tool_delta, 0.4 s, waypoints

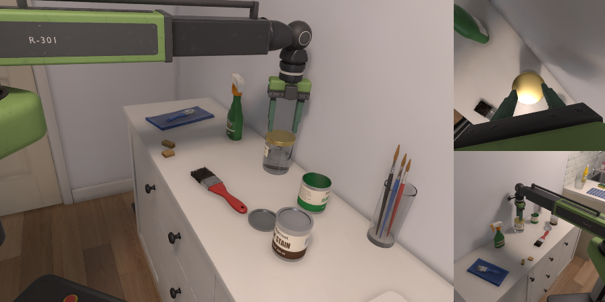R 188 374 851, 0 100 0, 100 0 -3, 60. Camera 515, 3 48 88, 100 -6 0

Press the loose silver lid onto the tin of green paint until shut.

R395478486480467469526
